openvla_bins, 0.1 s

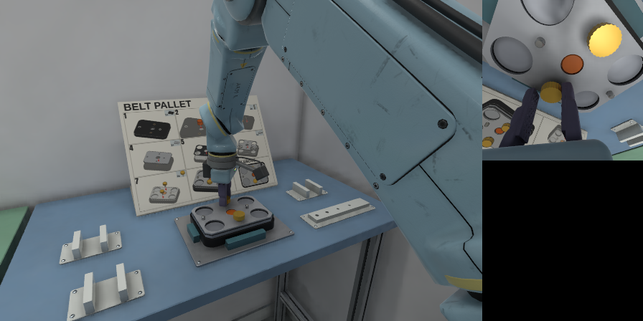R -41 92 613, -1 94 34, -20 33 -92, 31. Base. Camera 361, 1 -94 -34

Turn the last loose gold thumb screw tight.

131 128 128 130 85 113 111 128 128 128
